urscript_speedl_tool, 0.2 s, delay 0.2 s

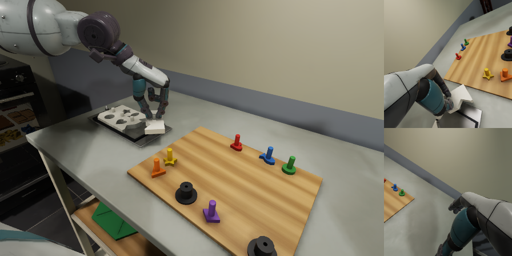R 387 130 99, 0 100 1, 60 0 80, 119, tips 21 -14 152, 30 130 154, 6 130 155. L -108 279 556, 0 100 0, -98 0 -19, 0, tips 22 -43 153, 24 -71 155, 9 -55 79. Camera 362, 1 51 86, 100 -3 0

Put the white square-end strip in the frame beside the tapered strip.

speedl(in_tool([0.000, 0.000, 0.000, 0.00, 0.00, 0.00]), a=5) # right
rq_move(0) # right
set_thumb([0.000, 0.000, 0.000]) # right
set_index([0.000, 0.000, 0.000]) # right
set_middle([0.000, 0.000, 0.000]) # right
speedl(in_tool([-0.022, 0.040, 0.000, 0.01, 0.01, 0.72]), a=5) # left
rq_move(255) # left
set_thumb([0.000, 0.000, 0.000]) # left
set_index([0.000, 0.000, 0.000]) # left
set_middle([0.000, 0.000, 0.000]) # left
